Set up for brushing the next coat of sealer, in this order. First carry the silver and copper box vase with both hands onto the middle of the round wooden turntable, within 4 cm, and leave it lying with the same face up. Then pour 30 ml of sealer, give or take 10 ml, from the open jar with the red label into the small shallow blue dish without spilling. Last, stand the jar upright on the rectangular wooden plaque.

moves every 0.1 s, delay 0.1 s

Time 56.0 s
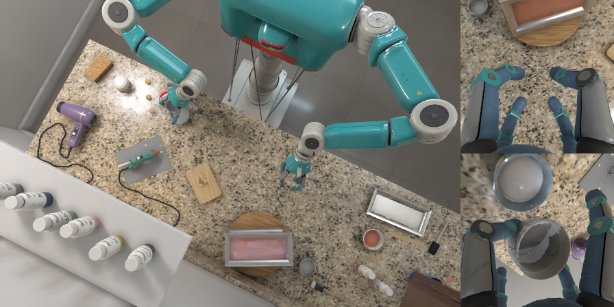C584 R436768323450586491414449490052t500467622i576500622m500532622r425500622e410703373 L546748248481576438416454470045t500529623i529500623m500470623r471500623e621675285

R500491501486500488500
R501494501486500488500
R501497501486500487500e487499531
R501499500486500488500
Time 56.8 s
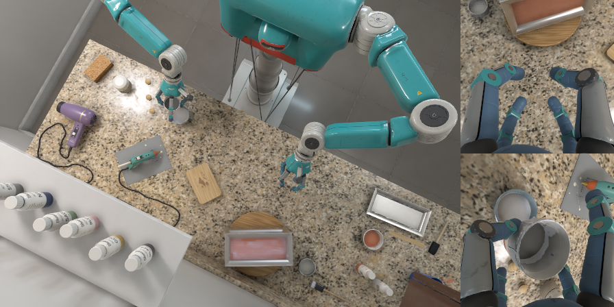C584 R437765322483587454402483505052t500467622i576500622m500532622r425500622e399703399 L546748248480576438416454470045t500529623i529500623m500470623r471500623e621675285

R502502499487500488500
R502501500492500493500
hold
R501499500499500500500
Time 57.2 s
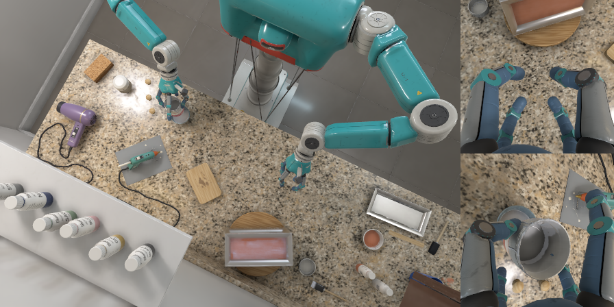C584 R438766321495579439400499507052t500467622i576500622m500532622r425500622e397706408 L546748248481576438416454470045t500529623i529500623m500470623r471500623e621675285

hold
hold
hold
R500498501
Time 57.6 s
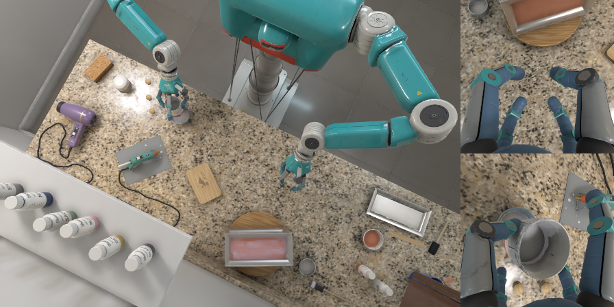C584 R438766320496579439400500507052t500467622i576500622m500532622r425500622e397706408 L546748248481576438416454470045t500529623i529500623m500470623r471500623e621675285

hold
hold
hold
hold
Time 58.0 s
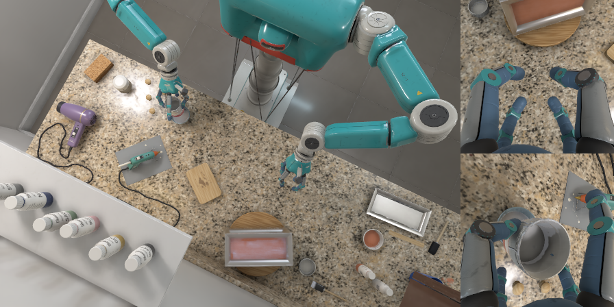C584 R438766320496579439400500507052t500467622i576500622m500532622r425500622e397706408 L546748248481576438416454470045t500529623i529500623m500470623r471500623e621675285

hold
hold
hold
hold
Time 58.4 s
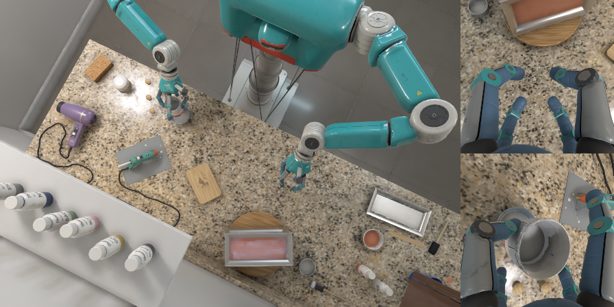C584 R438766320496579439400499507052t500467622i576500622m500532622r425500622e397706408 L546748248481576438416454470045t500529623i529500623m500470623r471500623e621675285

hold
hold
hold
hold
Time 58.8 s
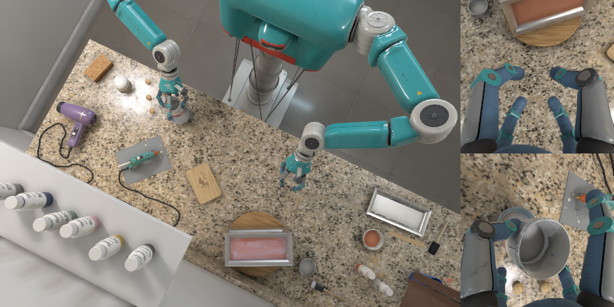C584 R438766320495579439400499507052t500467622i576500622m500532622r425500622e397706408 L546748248481576438416454470045t500529623i529500623m500470623r471500623e621675285

hold
hold
hold
hold
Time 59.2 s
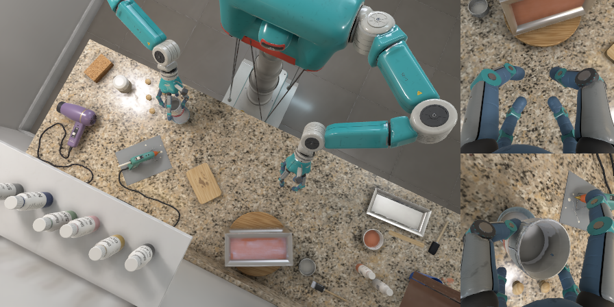C584 R438766320495579439400499507052t500467622i576500622m500532622r425500622e397706408 L546748248481576438416454470045t500529623i529500623m500470623r471500623e621675285

hold
hold
hold
R502498496
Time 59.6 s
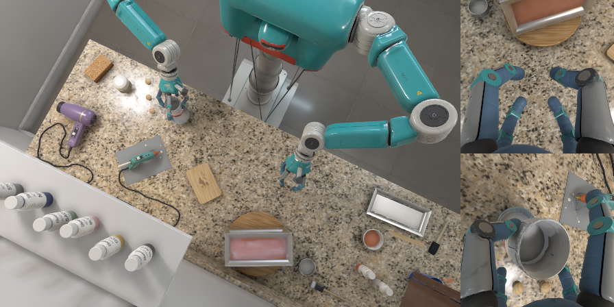C584 R438766320495579439400499507052t500467622i576500622m500532622r425500622e397706408 L546748248481576438416454470045t500529623i529500623m500470623r471500623e621675285

R505498490500499500500
R507498483e502502483
R508499479500499500500e504503478
R510499474500498500500e507505472
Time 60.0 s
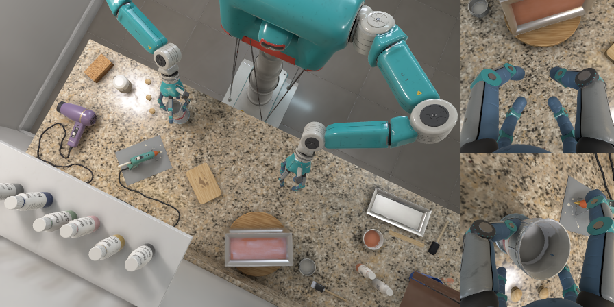C584 R440766317496579439400500506052t500467622i576500622m500532622r425500622e398707404 L546748248481576438416454470045t500529623i529500623m500470623r471500623e621675285

R513498470500498500500
R514497464500498500500
R515498461500498500500
R516498460499498500500
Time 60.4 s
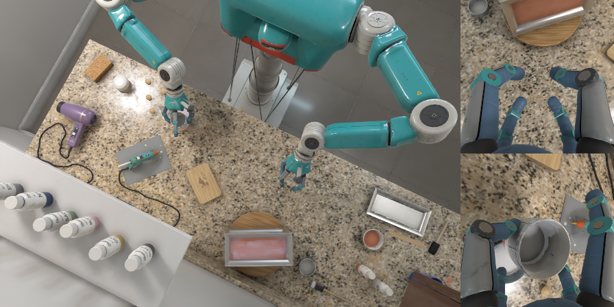C584 R445766303498579439400500503052t500467622i576500622m500532622r425500622e402710391 L546748248481576438416454470045t500529623i529500623m500470623r471500623e621675285

R516498459499497500500
R516498459500497500500e520502465
R516498459500498500500e523499464
R516498459499498500500
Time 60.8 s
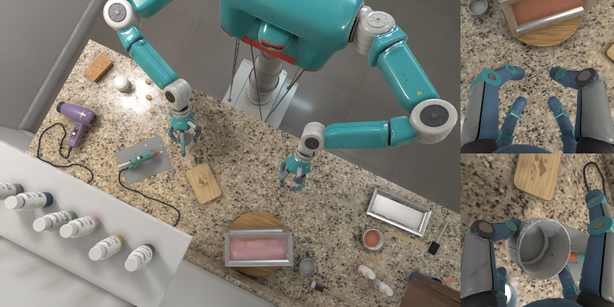C584 R451766287500579439400500500052t500467622i576500622m500532622r425500622e410712375 L546748248481576438416454470045t500529623i529500623m500470623r471500623e621675285

R516498459499497500500
R515498462
R515497464500498500500
R514498467500498500500
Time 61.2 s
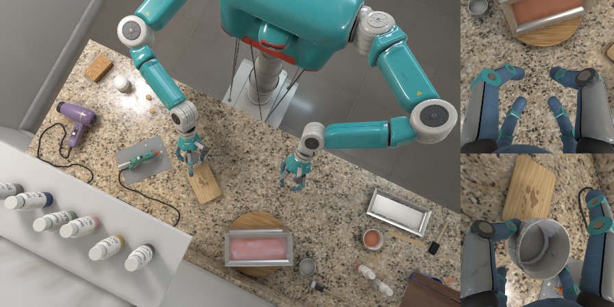C584 R457767269502579439400500496052t500467622i576500622m500532622r425500622e421713362 L546748247481576438416454470045t500529623i529500623m500470623r471500623e621675285

R512499470499498500500
R510501474
R509502478499499500500
R507504482500499501500
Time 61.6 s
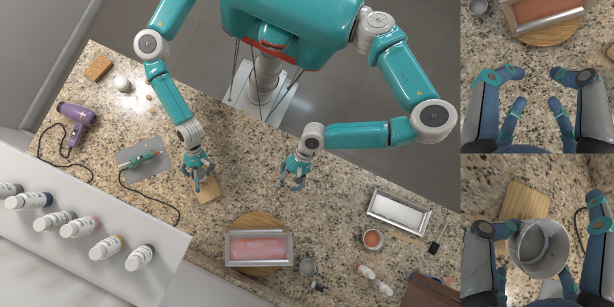C584 R464767253504579439400500493052t500467622i576500622m500532622r425500622e433715352 L546748247481576438416454470045t500529623i529500623m500470623r471500623e621675285

R506505486
R504505491
R503505495
R501502498
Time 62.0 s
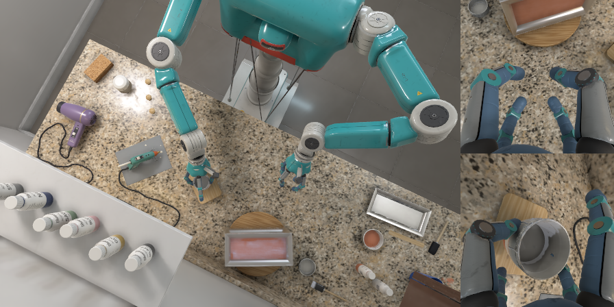C584 R466770247504579439400499492052t500467622i576500622m500532622r425500622e442716347 L546748247481576438416454470045t500529623i529500623m500470623r471500623e621675285

hold
hold
hold
hold
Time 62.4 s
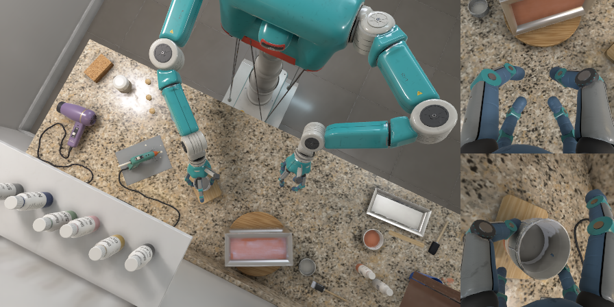C584 R466771246504579439400499492052t500467622i576500622m500532622r425500622e444717347 L546748247481576438416454470045t500529623i529500623m500470623r471500623e621675285

R500499501
R501501501
R501503501
R500503501
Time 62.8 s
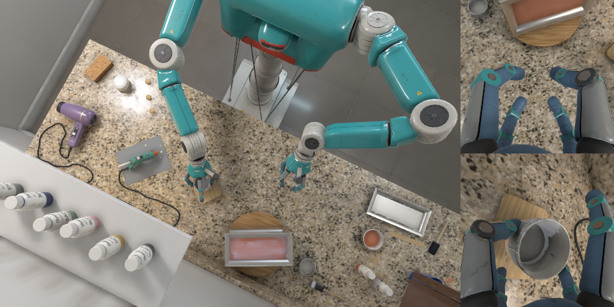C584 R466771246504579439400499492052t500467622i576500622m500532622r425500622e444717347 L546748247481576438416454470045t500529623i529500623m500470623r471500623e621675285

R500503501
R500504501
R501504501
R501504501
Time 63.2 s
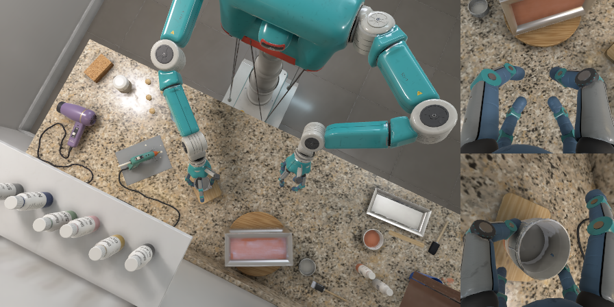C584 R466774246504579439400499492052t500467622i576500622m500532622r425500622e445719347 L546748247481576438416454470045t500529623i529500623m500470623r471500623e621675285

R501503501
R500498501
hold
hold
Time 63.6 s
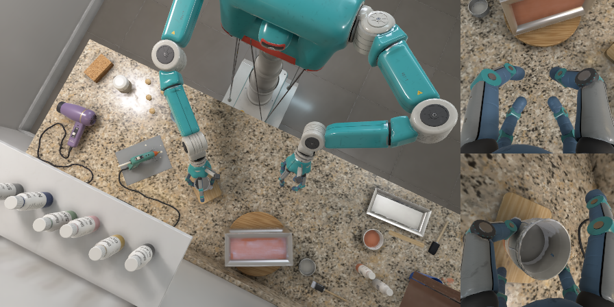C584 R466775246504579439400499492052t500467622i576500622m500533622r425500622e445719347 L546748248480576438416454470045t500529623i529500623m500470623r471500623e621675285

R501498501
hold
hold
Rt500518494m500474490
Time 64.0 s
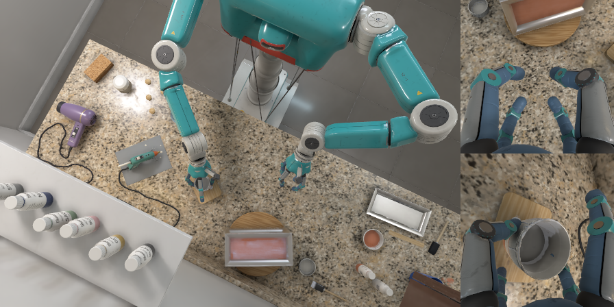C584 R466775246504579439400499492052t500467622i576500622m500533622r425500622e445719347 L546748248481576438416454470045t500529623i529500623m500470623r471500623e621675285

Rt500503499m500495499
Rt500499500m500501500
Rt500498500m500502500
Rt500497500m500503500
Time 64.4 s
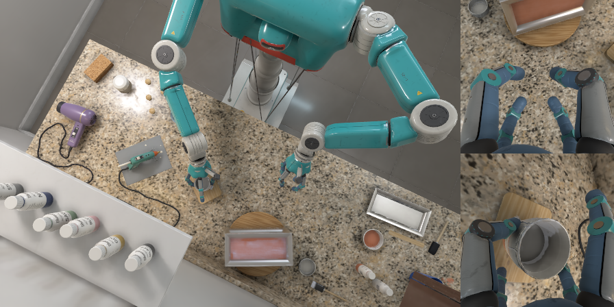C584 R466774246504579439400499492055t500465623i576500622m500534623r425500622e445719347 L546748248480576438416454470045t500529623i529500623m500470623r471500623e621675285

Rt500494500i504500498m500506500r496500498
Rt500490500i512500494m500510500r488500494
Rt500492500i516500491r484500490
Ri514500491r486500491
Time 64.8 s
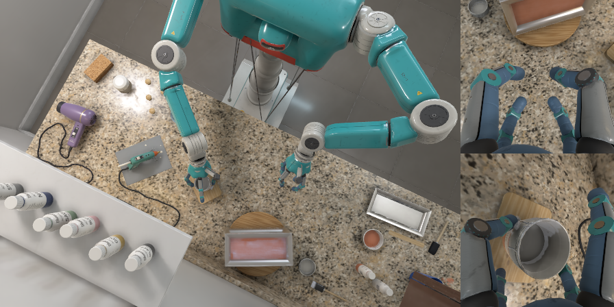C584 R466775246504579439400499492064t500460623i577500621m500538623r423500621e445719347 L546748247481576438416454470045t500529623i529500623m500470623r471500623e621675285

Ri508500493r492500494
R500497503t500495500i506500495m500506500r494500495
R500492506t500489500m500512500r495500495
R499485511
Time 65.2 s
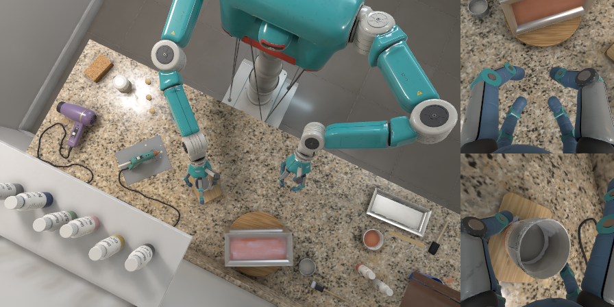C584 R466774246504579439400499492078t500454623i592500612m500545623r408500612e444719347 L546748247481576438416454470045t500529623i529500623m500470623r471500623e621675285

R499478516t500494500m500507500
R499472520
R499466524
R499463525
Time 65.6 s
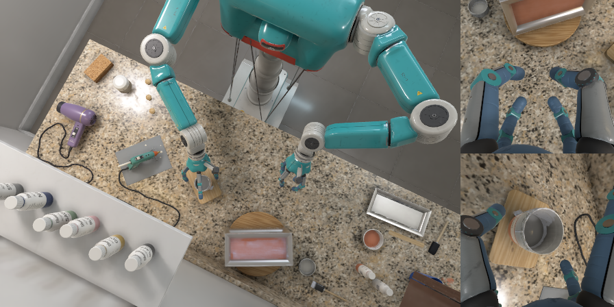C584 R466766252504579439400499492099t500444623i596500609m500556623r404500609e436715351 L546748247480576438416454470045t500529623i529500623m500470623r471500623e621675285

R499464523e478478513
R499468519
R499472516
R499477513
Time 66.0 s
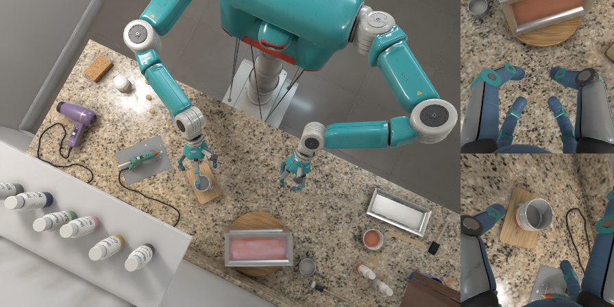C584 R465752261504579439400499492099t500444623i596500609m500556623r404500608e426707356 L546748248480576438416454470045t500529623i529500623m500470623r471500623e621675285

R500482510
R501487508
hold
hold
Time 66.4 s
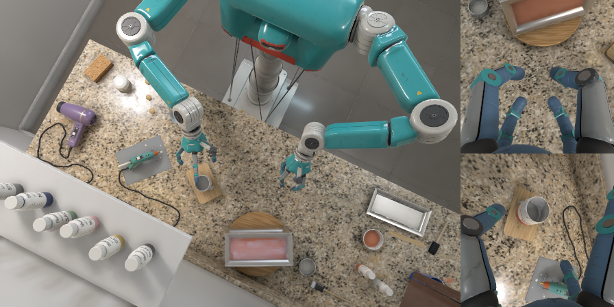C584 R465745265504579439400499492099t500444623i596500609m500556623r404500608e423703359 L546748248481576438416454470045t500529623i529500623m500470623r471500623e621675285

hold
hold
hold
R500498501
